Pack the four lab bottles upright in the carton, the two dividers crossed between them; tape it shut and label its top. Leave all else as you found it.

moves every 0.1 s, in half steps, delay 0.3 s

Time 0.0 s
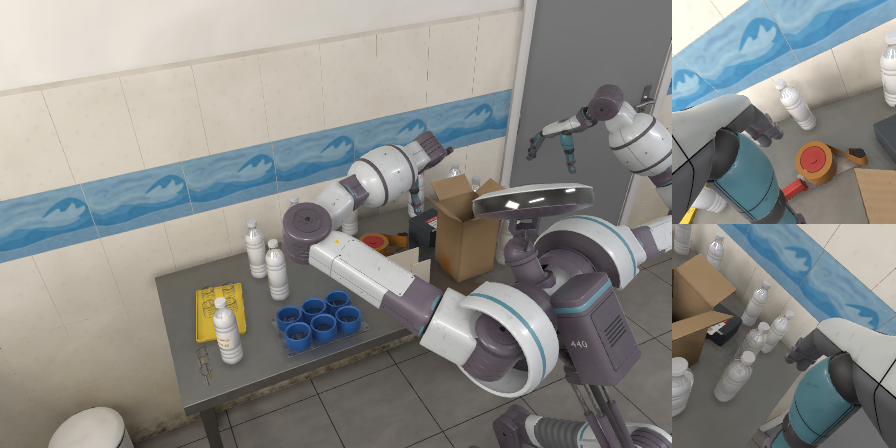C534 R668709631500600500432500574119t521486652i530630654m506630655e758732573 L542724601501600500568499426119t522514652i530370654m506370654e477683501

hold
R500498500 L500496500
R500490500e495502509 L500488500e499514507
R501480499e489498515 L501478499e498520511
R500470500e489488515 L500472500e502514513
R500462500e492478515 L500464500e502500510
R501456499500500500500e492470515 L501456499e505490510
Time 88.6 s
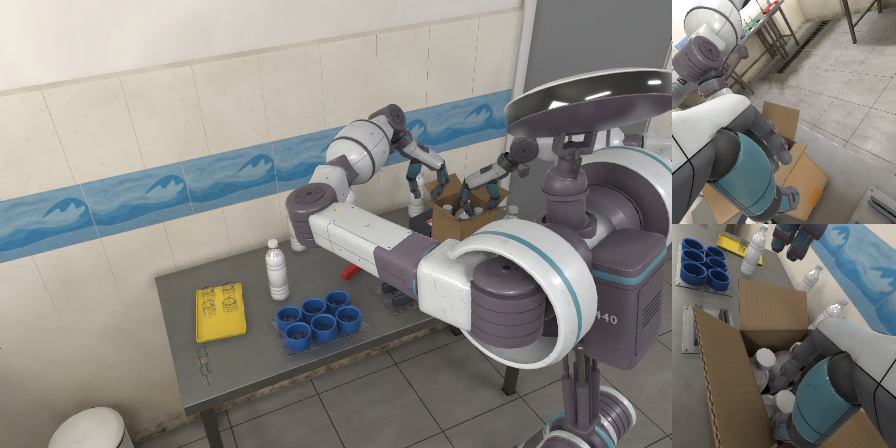C534 R605737605500600500403500524028t520530652i531579654m505577654e733669555 L560709587502600500400502503029t521467653i529417655m505418655e485664493

R500390500t499507501i499503500m501506500
R499392501t499508500i499503500m501505500e498486509
R499430501
R500474500t500503500i500501500
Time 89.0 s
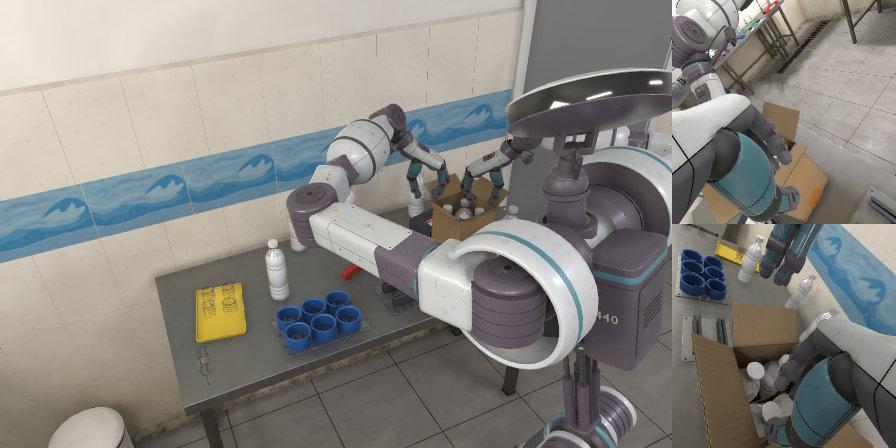C534 R606720604500600500403500524032t522526653i531579654m505578654e734671554 L560709586502600500400502503029t521467653i529417655m505418655e485664493

hold
hold
Ri500501500
Rt518507500i500514502m500507502
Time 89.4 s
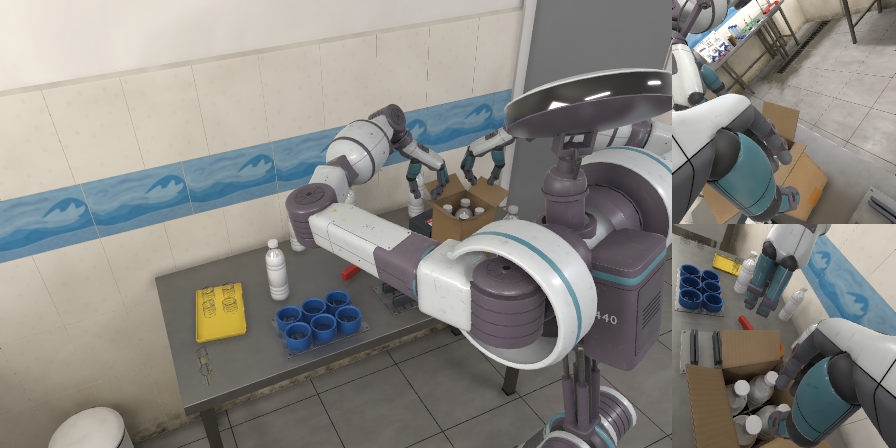C534 R605708604500600500403500524029t521533653i530582654m506582654e733669555 L560709586502600500400502503029t521467653i529417655m505418655e484665493

Rt548528491i502544498m500527507
Rt561551473i506578479m500564500
Rt545568454i507574468m500592474
Rt505570446i505548469m501575467
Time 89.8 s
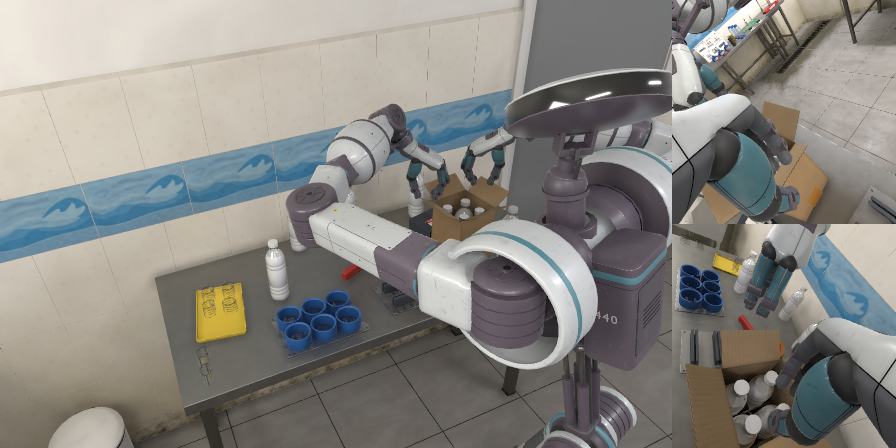C534 R606708604500600500403500524032t532537654i530591656m506586656e733669555 L560709586502600500400502503029t521467653i529417655m505418655e484665493

hold
Rt487520484i500503497m501507494
Rt494502501i501494506m500487511
Rt496491512i502486512m500431528
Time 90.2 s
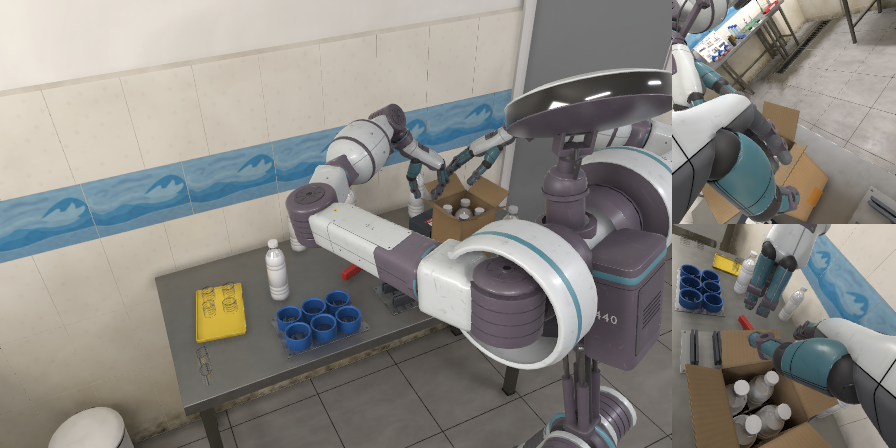C534 R606708604500600500403500524043t586615601i537673625m506683633e733669555 L560709586502600500400502503029t521467653i529417655m505418655e484665493

Rt488482519i503474520m501379496
Rt477476519i502470519m501385444
Rt474481512i501478513m499436428
Rt482489504
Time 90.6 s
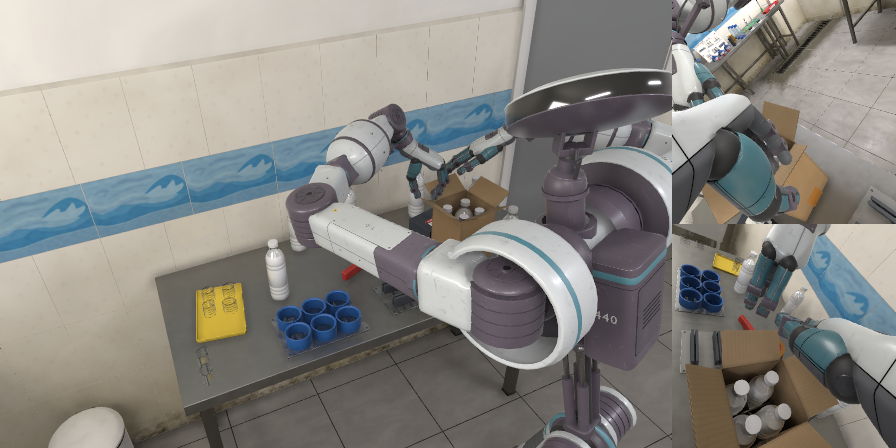C534 R606708604500600500403500524012t573620602i539664632m507641655e733669555 L560709586502600500400502503029t521467653i529417655m505418655e484665493

Rt492496501i500495502
Rt498496501m501501493
R509500502500500503500t499497501i500498501 L500500503500496500500t500502500i500499500m500498500
R549502520496500510500 L503500524501478496500t500505500i500495500m500495500
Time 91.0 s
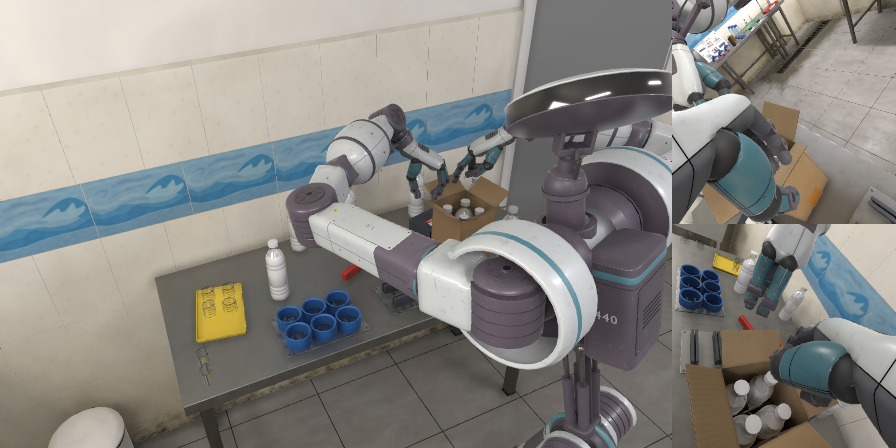C534 R606708604500600500403500524000t546599617i540638648m507549586e733669555 L560709586502600500400502503029t521467653i529417655m505418655e484665493

R595502538491500519500 L506500544502458491500t500508500i500492500m500492500
R622504547487498526500e530606417 L509500552502448489500e488508486
R628504549486498530500e519594423 L511504548504446487500e484504482
R625504549487500532500e508582434 L506528535505448488500
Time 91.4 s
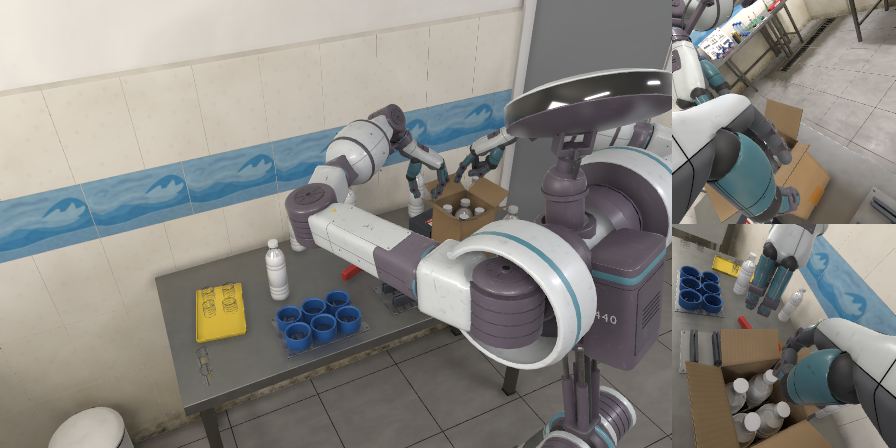C534 R612708607495600498403496524000t544596617i540636649m508550581e737680547 L560709590504600501400504493035t521470653i529414655m505414655e484666492

R617510547486500530500e499566453 L501552520505452488500
R597534539487498526500e494556465 L499542507504470493500
R571560529490498523500e492546473
R543580518492500517500
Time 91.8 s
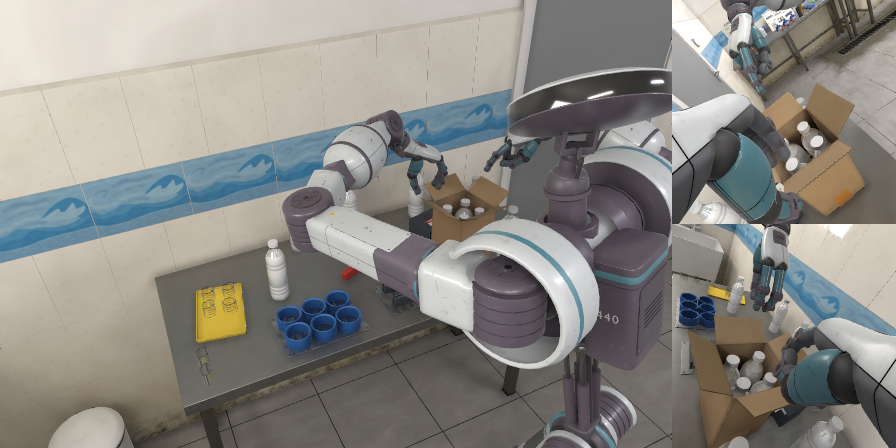C534 R637709617473596489406476524000t544596618i540636650m508550581e739699533 L563712599510599505411511457045t521474653i529409655m505409655e480668488

R523584510494500513500 L501502501
R507554504
hold
R497500500
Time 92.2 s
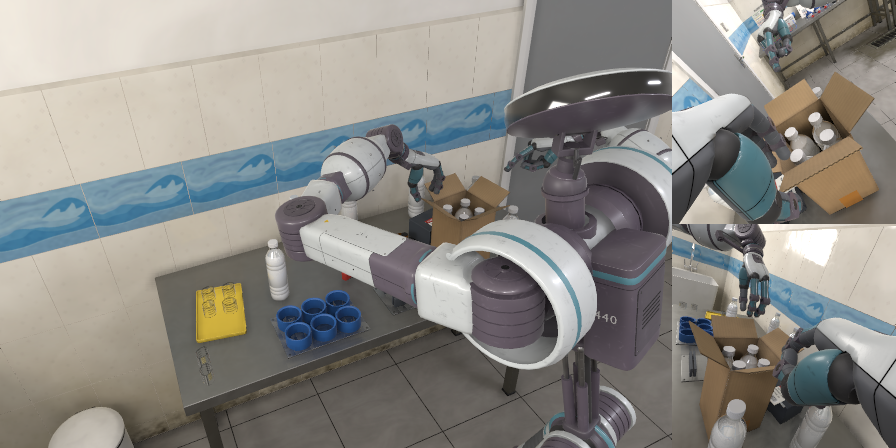C534 R650722622458589482411463526000t544596618i540636650m508550581e737709528 L563716599512599507415514449045t521475653i529409655m505409655e479669486

R499500499
hold
hold
hold
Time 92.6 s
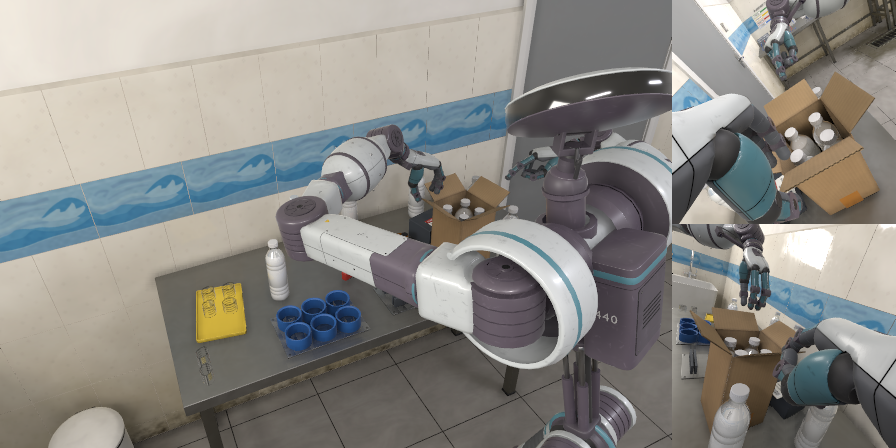C534 R650726622456588481411462526000t544596618i540636650m508550581e737710527 L562716599512599507415514449045t521475653i529409655m505409655e479669486

L499502501500498500500
hold
L499500501
hold
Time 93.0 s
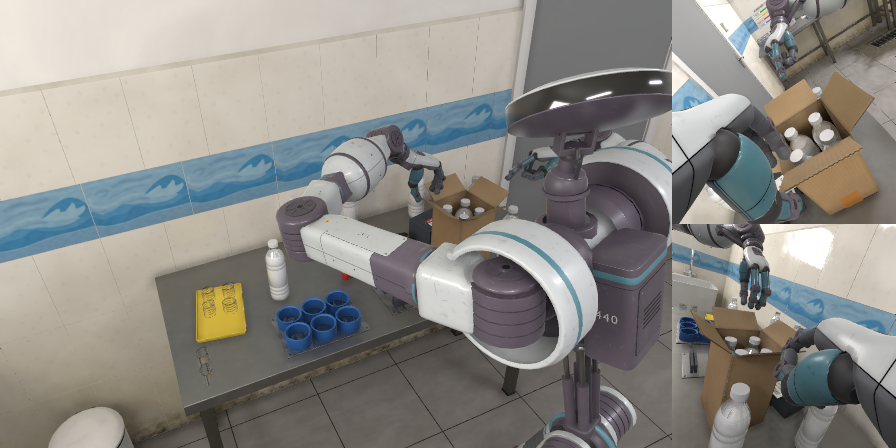C534 R650726622457588481411462526000t544596618i540636650m508550581e737710527 L563716599512599507415514449045t521475653i529409655m505409655e479669486

hold
R492524490500502500500
R483548480 L500504500
R476554473500504500500e500522473 L507518504
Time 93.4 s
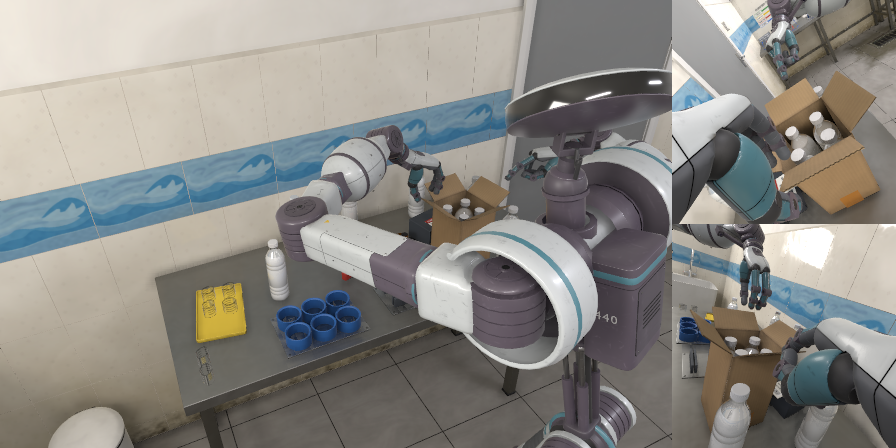C534 R650726622457588481411462526000t544596618i540636650m508550581e737710527 L562716600512599507415514448045t521475653i529409655m505409655e479669486

R472540474 L515532508500502500500
R472512477500502497500 L522544512
R472482480500500494500 L523544516
R471462482500500492500 L528526517
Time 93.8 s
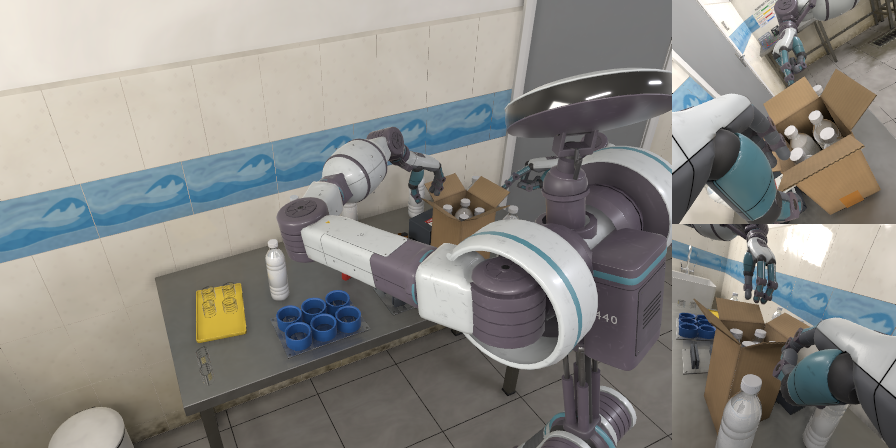C534 R646735618456588482412462528000t544596618i540636650m508550581e736713524 L563719600512599507415514449045t521475653i529409655m505409655e479670487

R468460479499500489500 L531504517499500501500
R462462476499500489500 L531480517500500503500e525474526
R459470474499500489500 L531468517499500504500e524464527
R458480475499500489500i501502499 L536466520499500504500e528468531
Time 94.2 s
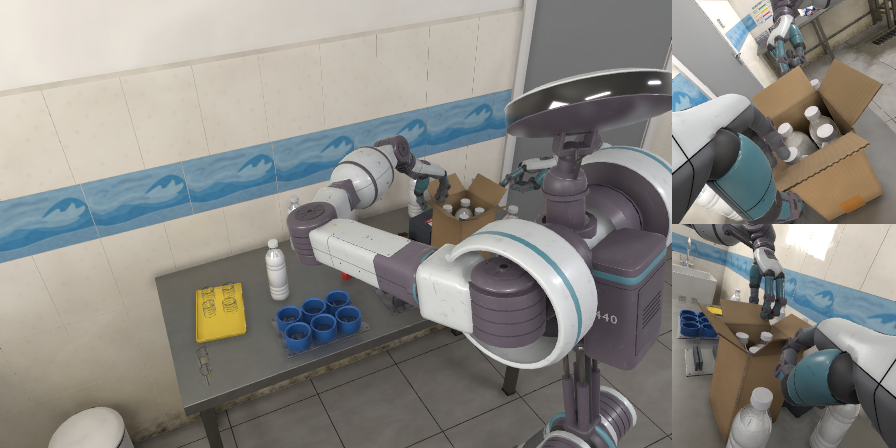C534 R639730613462591482410468528000t544596618i540635650m508550581e738710523 L569726604512599506415513449045t521475653i529409655m505409655e485675492

R458494475498500490500i501503499 L541480521497500503500t501499500e533478532
R459502476501498490500i501503499 L542486525499500504500e538480532
R461510478499498489500 L541494526499500504500e541486532
R467520480499500486500i502502499 L542504525499500504500t500497500
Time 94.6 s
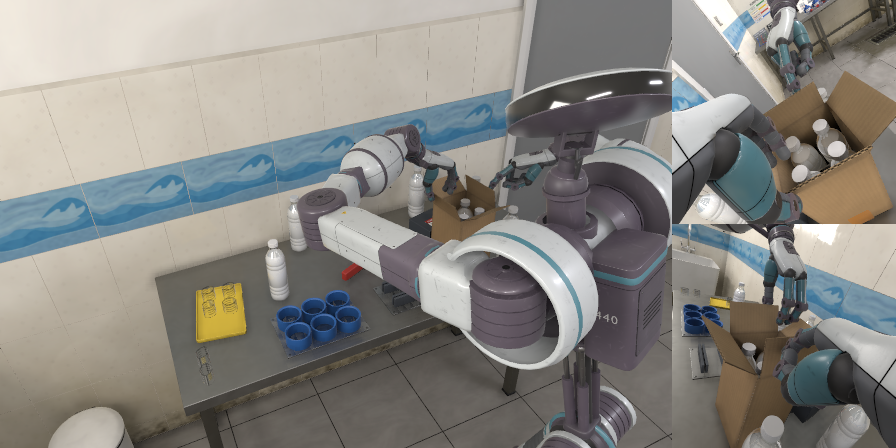C534 R631726608470594481407476529000t544596618i539635650m508550581e740704527 L577720608509599505414510449047t521476653i529409655m505409655e491668498

R471524484501500484500 L539514522499500504500t500496500
R481522491501498482500 L532524518499500504500
R488516495501498482500 L526532516497500506500
R496510499499498489500 L520538513497500506500t500496499
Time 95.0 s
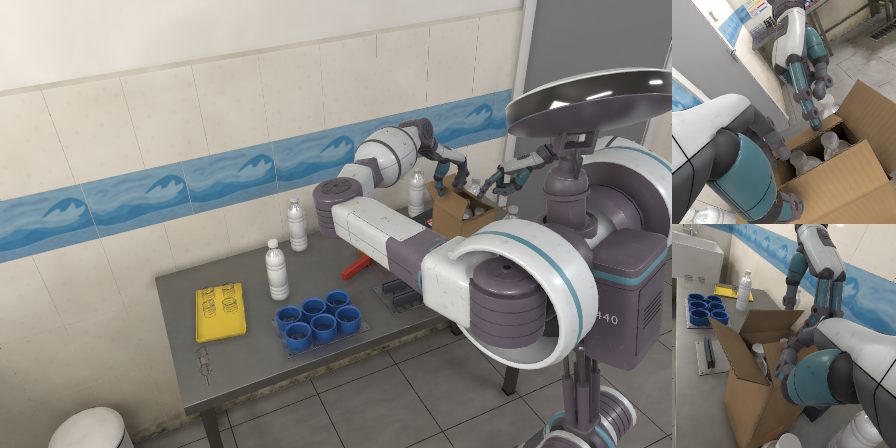C534 R624729604480596482405485529000t544596618i540637649m508550581e740698532 L585720613506600503414507449047t522477654i529409655m505409655e500667505

R500500500i500499501 L516538509497500506500
R512486505 L509532505497500506500t500497499
R524472506 L506522503e510498507
R550470508506500503500i499499500e511516467 Le503496503
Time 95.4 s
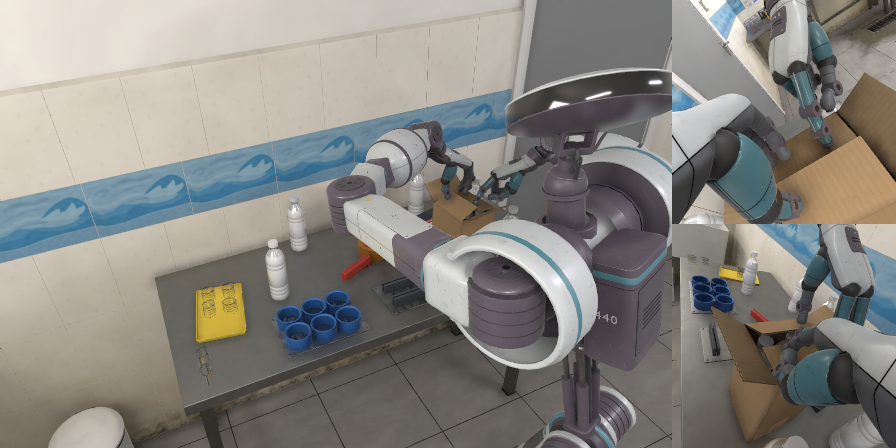C534 R623731603488597481404493527000t544596618i541638649m508550581e740693536 L589727616502600501414502449045t522474653i529409655m505409655e507669509

R574476505510500507500i499499500
R592490497515500511500
R596504484520500513500e516566390 Lt499498500i501498500
R580520460529500518500e525552360 Lt499499500
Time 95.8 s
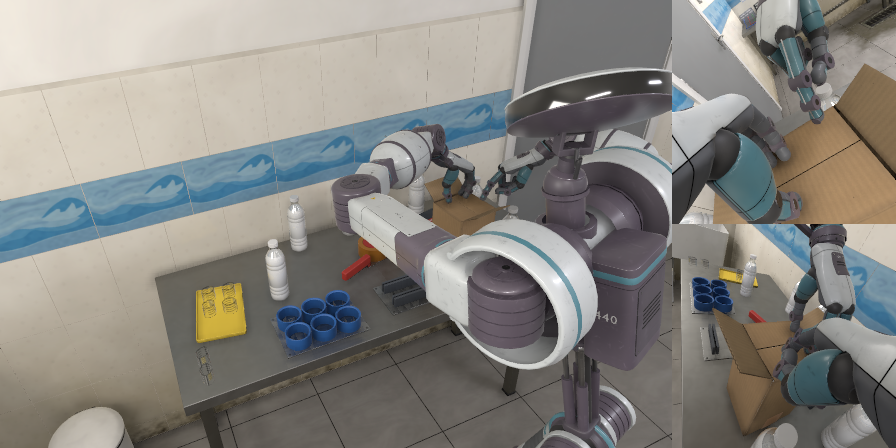C534 R633726604485598485404490527000t544596618i540636650m508550581e742698529 L590729616500600500414500449043t522474653i530411654m505409655e508668509

R558530434539500522500e532528331 L500504500
R537536420544500523500e524520319 Lt500499501
R519534420544500523500e505524328 Li500497501
R480532433532500518500e486534376 Lt500500501
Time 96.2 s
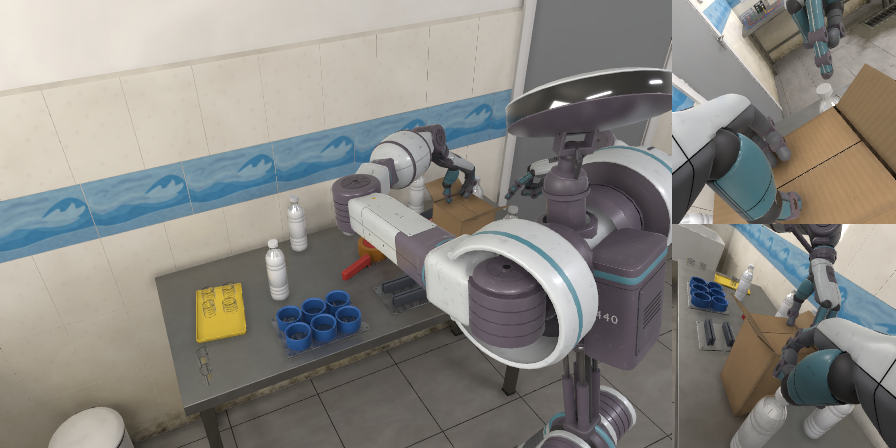C534 R649729597472596506407472523000t544596618i540636650m508550581e747709500 L590730616500600500414500449043t521473653i530411654m505410655e508668509

R441530452520500513500e476540432
R423520481513498509500 Lt501501500
R429514503507498504500
R448494518500500500500 Lt501502499i499499500
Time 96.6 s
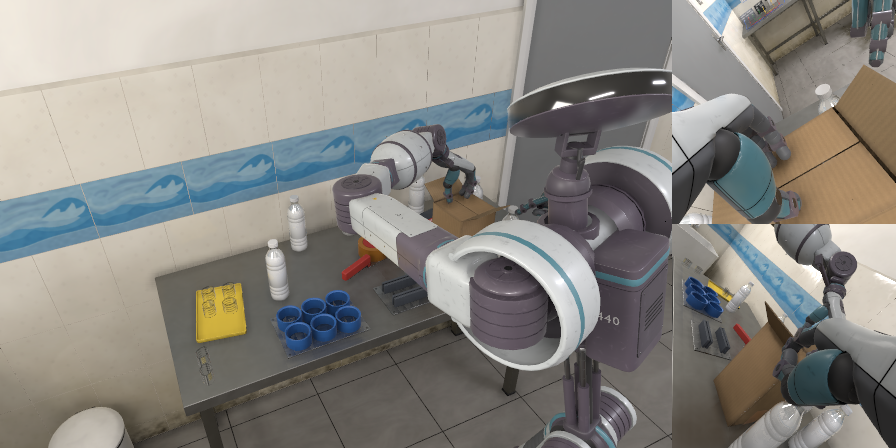C534 R648734585461588527412456515000t544596618i540636650m508550581e747713475 L590729616500600500414501449043t520473654i530409655m505409655e509668509

R467476524494500497500
R480462528490500496500
R484460529488500495500 Lt500502500
R482466532488500495500
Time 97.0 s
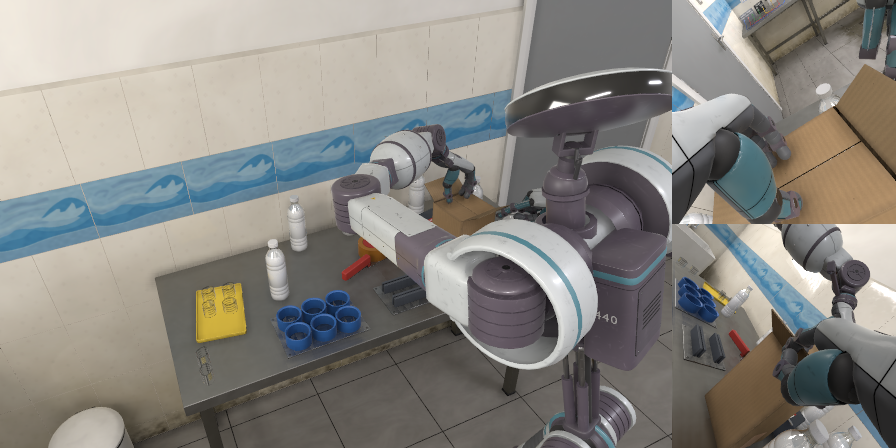C534 R634735585459586531413453513000t544596618i540636650m508550581e744718477 L590730616501600500414501449044t522473653i530409655m505409655e508668509

R480474533490500493500
R487484523 Lt500502501
Ri500502499
Ri500503499
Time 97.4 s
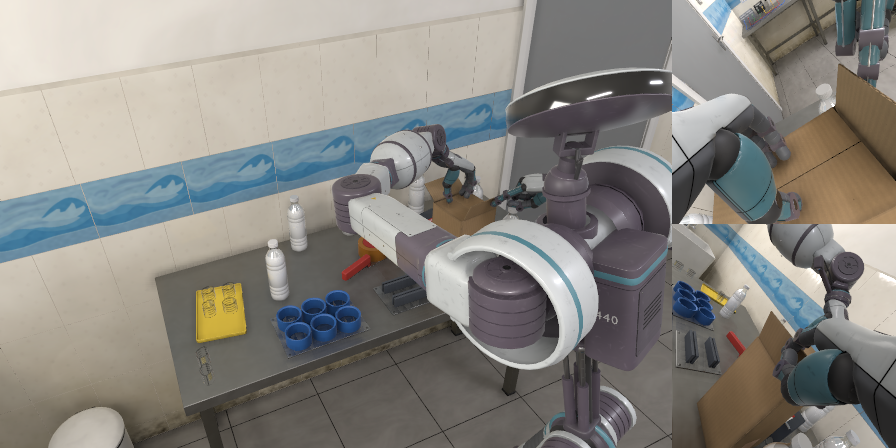C534 R630727592463590523410459517000t544596618i540634650m508550581e748709497 L590729616500600500414501449044t521474653i530409655m505409655e509668509

Ri499503499
hold
hold
R490498520494500497500e504480534 Li501499500
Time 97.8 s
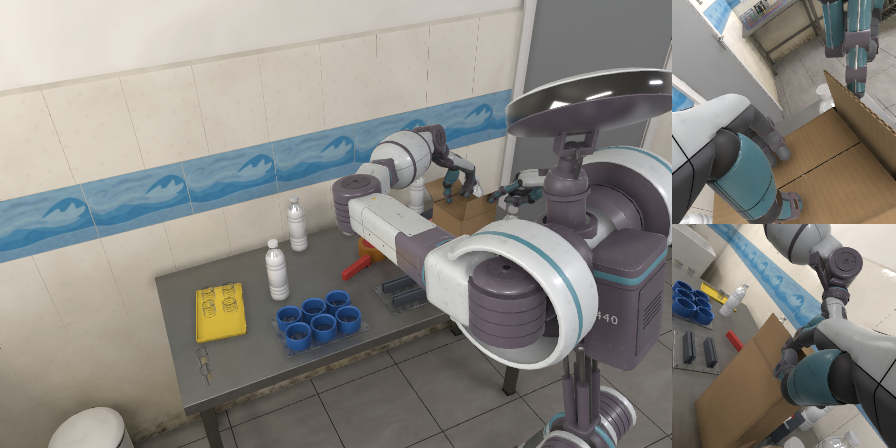C534 R630726593463590522410459517000t544596618i541636650m508550581e748709499 L590729616501600500414501449045t522474653i529409655m505409655e509668509

R480496536488500495500e503464568 Lt499502500
R477500544487502494500
R476510541487502494500 L496508502499498501500
R479516538485500492500 L494498500499496501500
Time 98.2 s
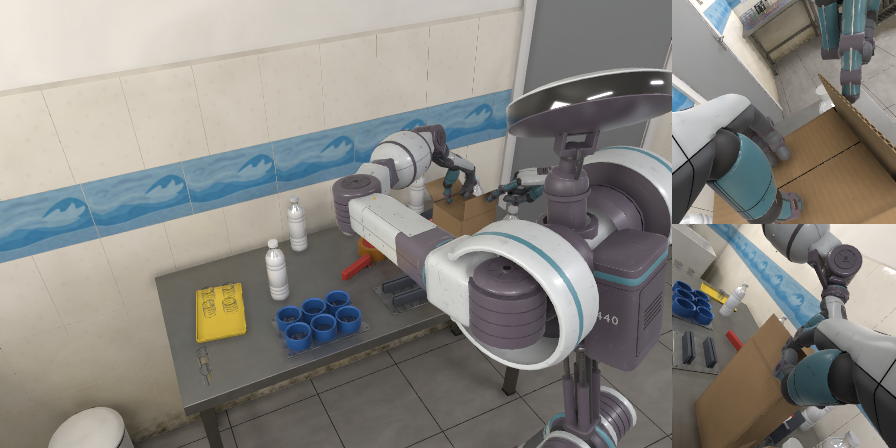C534 R628726596465592519409462518000t544596618i540637649m508550581e748705506 L590729616500600501414501449045t521475653i530409655m505409655e509668509

R484524532484500491500 L494486500500490500500
R487526526481502488500i499500500 L489464501500478497500
R489524517478502485500 L482442502498464496500t501500500i499501500
R493514507484502488500 L476438508497456494500
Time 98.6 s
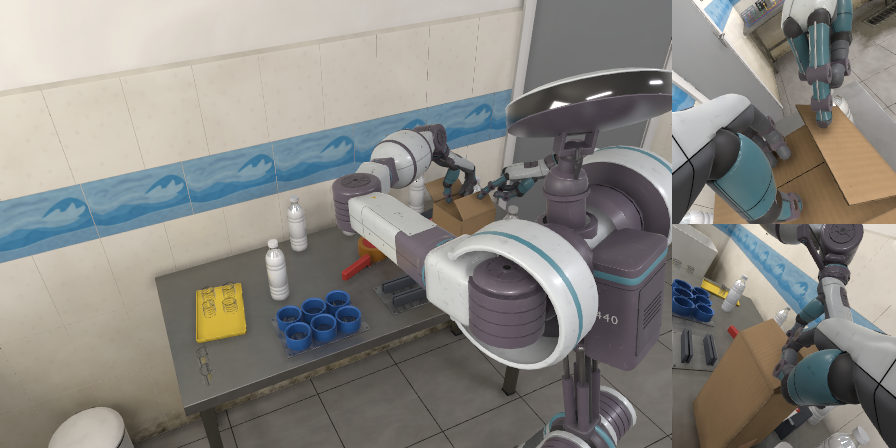C534 R624729603470595509407469521000t544596618i541637649m508550581e746698520 L590728616500600500416500446046t521475653i530409655m505409655e508667509

R499508501 L471452514495450493500t500499500e477440490
Ri499499501 L466468523494444495500t500499500e484460494
L460476532493440496500e493478496
Ri499498501 L459488536493436496500e500482500
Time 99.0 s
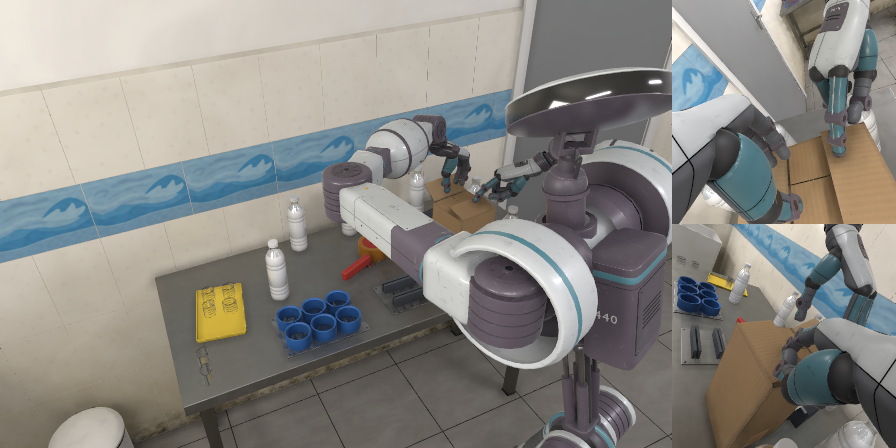C534 R623732605477597498406478525000t544596618i540637649m508550581e745692528 L585717618504600498436501423046t521476653i529409655m505409655e502656507

L456488539493436496500e506488503
L455492537493436496500e510502507
Ri499498501 L459502533493436496500e516500509
Ri499497501 L470518524494442497500
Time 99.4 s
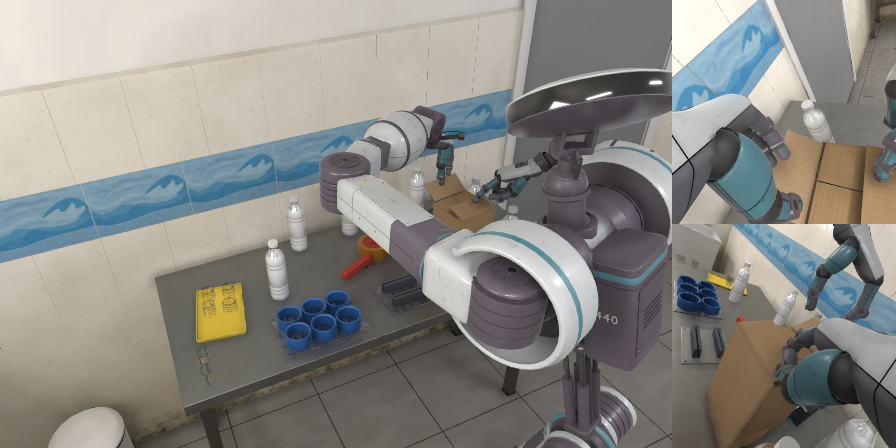C534 R623732605476597499406478525000t544596618i540637649m508550581e745692528 L577713624509599495476497403045t521475653i529409655m505409655e502652507

Ri500497501 L482538514493448499500e522518512
L500560494493458499500e515546508
L513562477494470500500e506544503
L522532464499484501500
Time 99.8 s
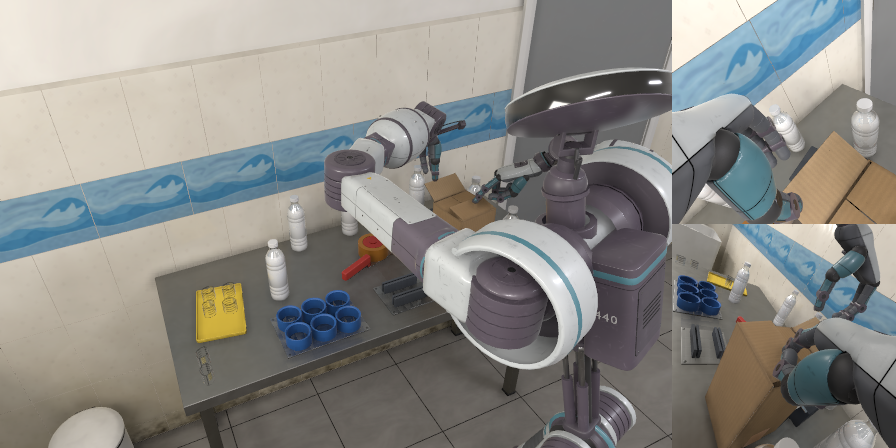C534 R623732605477597499406478525000t544596618i540637650m508550581e745692528 L570716629515599494518491402045t521475653i529409655m505409655e505653509

Ri499497501 L525498458
Ri499497501 L524478459
Ri499497501 L521472462501500501500
L521474465
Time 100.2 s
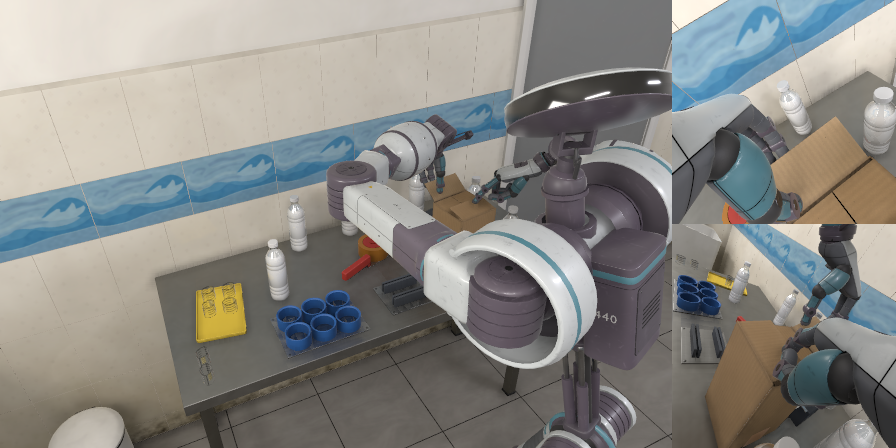C534 R623732605476597498406478525000t544596618i540636650m508550581e745692528 L574723623516599495532490406045t521475653i529409655m505409655e504658508

L522482464501500501500i501501500e488478492
L525490461i501502500
L525496458501500501500
L525510458501502501500
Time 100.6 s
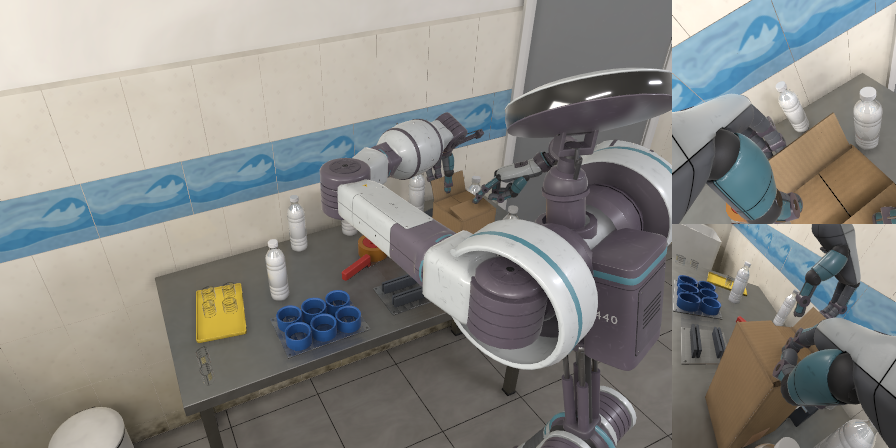C534 R623732605477597498406478525000t544596618i540636650m508550581e745692528 L579718615515599496533491406046t521475653i530408655m505409655e501655506

L524516462501502501500i500503500e491526495
Ri500497501 L520524467501500501500i500503499e494548495
L517532472501500501500i500504499e496546496
L512536481503500503500e498532496
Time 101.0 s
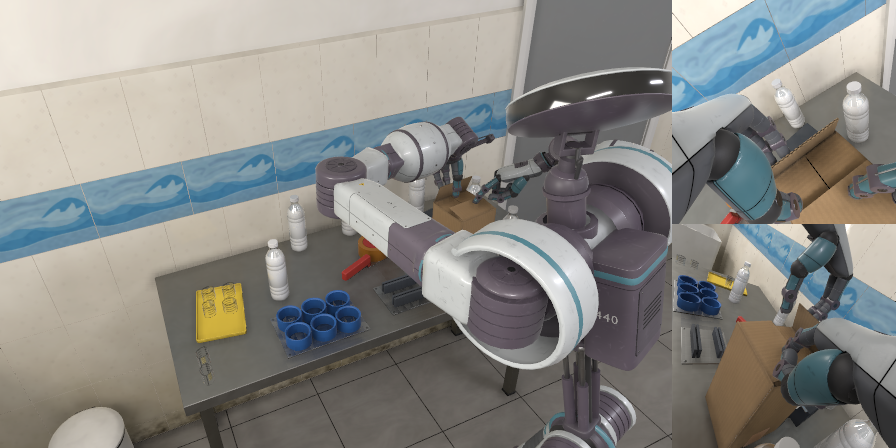C534 R623732605477597499406478525000t544596618i540636650m508550581e745692528 L584719607514599498532494406046t521475653i530408655m505409655e499656504

R503498500 L506534487504500504500i499500500e500536497
R508482494 L498502493e496520496
R516466485 L489470498i500498500e490494493
R522448482i500499500 L480444498m501501500e485470492
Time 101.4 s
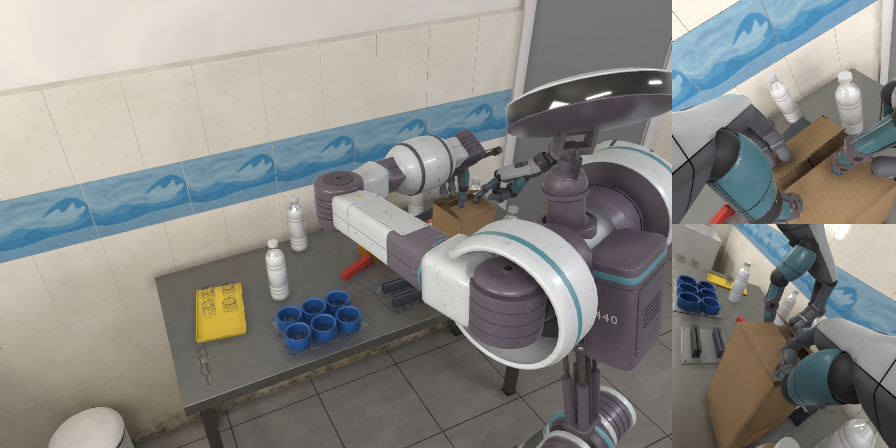C534 R623732605477597499406478525000t544596618i540636650m508550581e745692528 L586725602512599501532497405044t521475653i530411654m506409654e498664504

R527442482e509500478 L477442493m501502500e483468489
R532436483i500501500e509500481 L471438484m500501500e474466484
R532432489i500502500e506502484 L467432483
R522456493e502502491 L475456488
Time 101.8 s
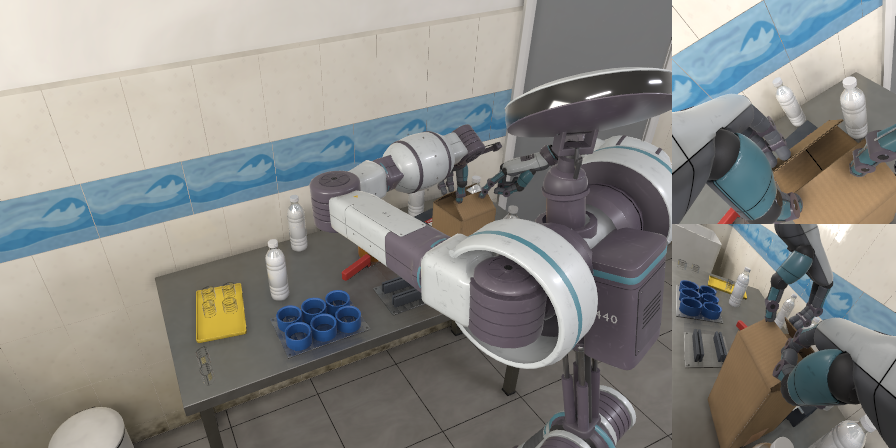C534 R627724602477597499406478525000t544596618i540634650m508550581e746693525 L584717602512599501533497405045t521475653i530409654m506409655e496662502

Re501498499
L500502500
hold
hold
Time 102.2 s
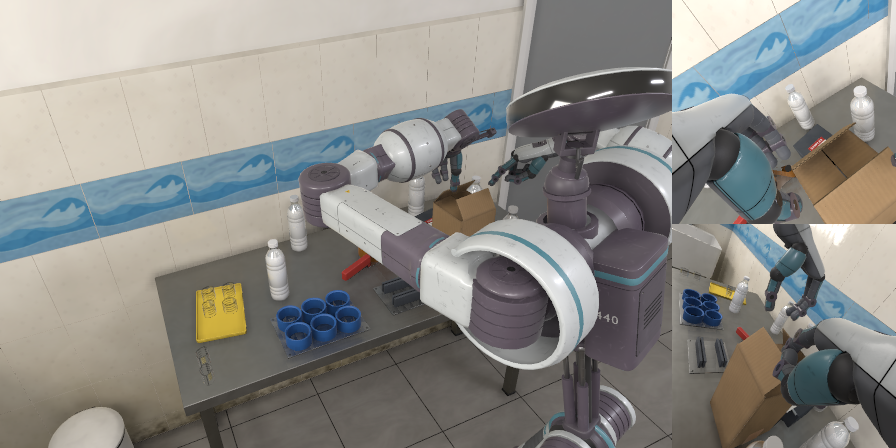C534 R632713600477597499406478525000t544596618i540636650m508550581e747694521 L578706599512599501533498405045t521475653i530409654m506410655e491655498

hold
R499498499
R499498499 L499498499
hold
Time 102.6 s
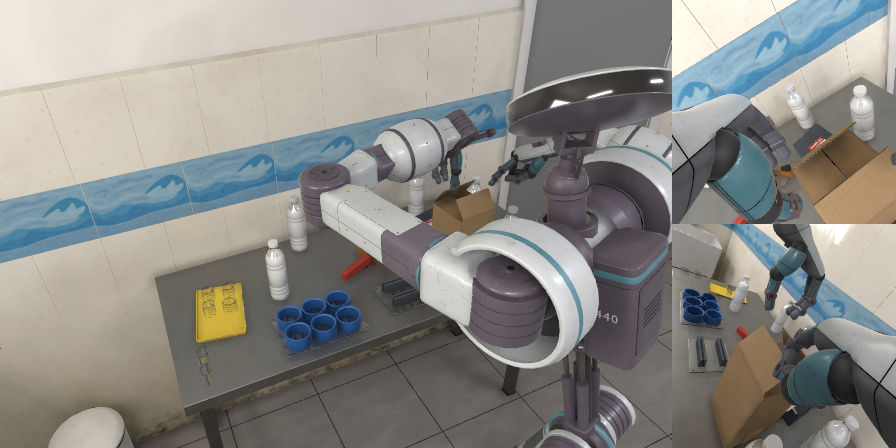C534 R632714600477597498406478525000t544596618i540636650m508550581e747693521 L578707599512599501533497405045t521475653i530409654m506410655e491655499

hold
hold
hold
R500452500 L461484472499504501500
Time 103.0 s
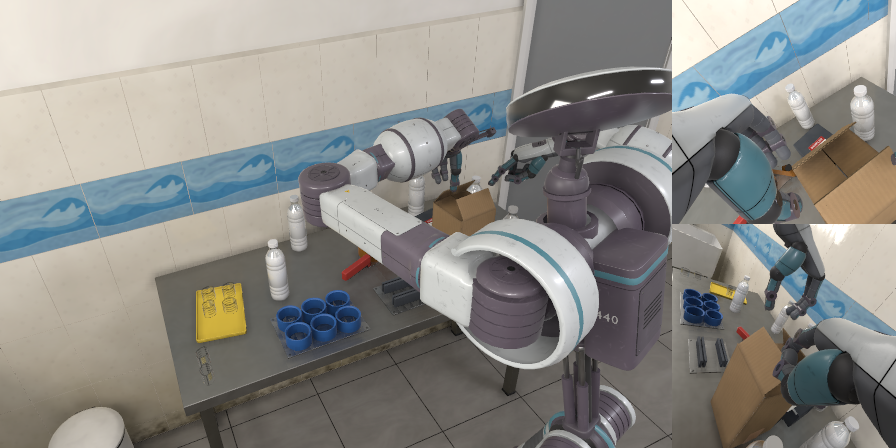C534 R632713600477597498406478525000t544596618i540636650m508550581e747693521 L578706599512599501533497405045t521475653i530409654m506410655e491655499

R500404500e496478529 L421466444500508503500
R496380496e495466538 L396456427502510504500
R494390495 L396460424500512503500e412480409
R497430497 L399458427500514503500e418478403
R500472503 L405454432499516504500e425474399
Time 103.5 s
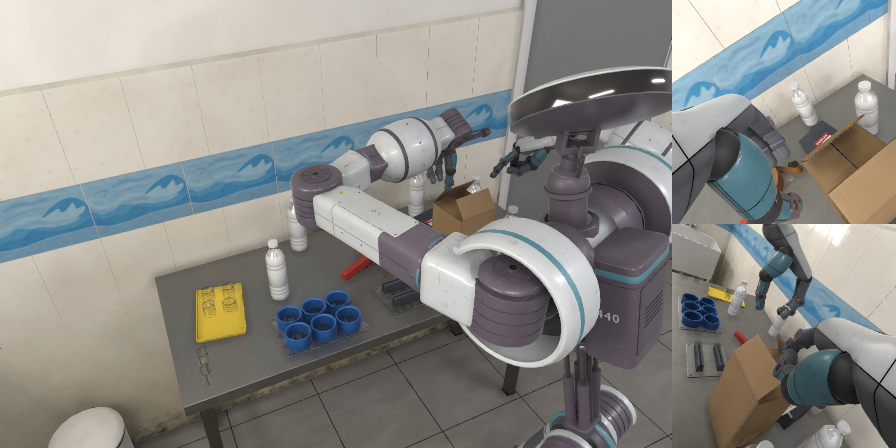C534 R633701601477597499406478525000t544596618i540636650m508550581e747690526 L568702592510599501529498404045t521475653i530409654m506410655e479653488

L406464431497516506500e432482397
L403458431497516506500e437482394
L400456428499516504500e444482389
L399460427499516504500e450486389
